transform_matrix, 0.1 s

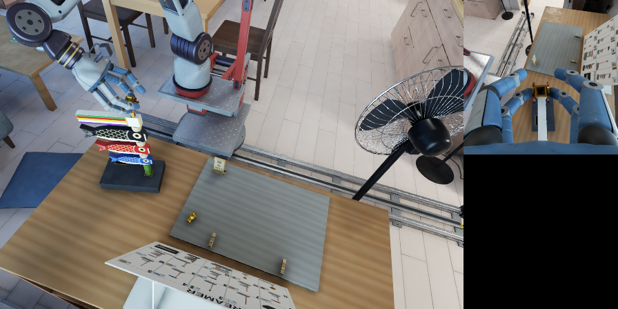R 779 33 366, -19 68 -71, 97 26 -1, 43, tips 19 -30 147, 18 30 146, -18 20 145, -18 -20 145. Base. Camera 1245 404 854, -62 -12 -78, -30 95 9
matrix: -0.176 0.967 -0.186 0.779 0.684 0.256 0.683 0.033 0.707 -0.007 -0.707 0.366; gripper: 0.043; thumb: 0.019 -0.030 0.147; index: 0.018 0.030 0.146; middle: -0.018 0.020 0.145; ring: -0.018 -0.020 0.145
base: 0.000 0.000 0.000

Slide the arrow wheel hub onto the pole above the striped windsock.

matrix: -0.177 0.967 -0.185 0.779 0.685 0.256 0.682 0.034 0.706 -0.006 -0.708 0.355; middle: -0.018 0.014 0.143; ring: -0.018 -0.014 0.143
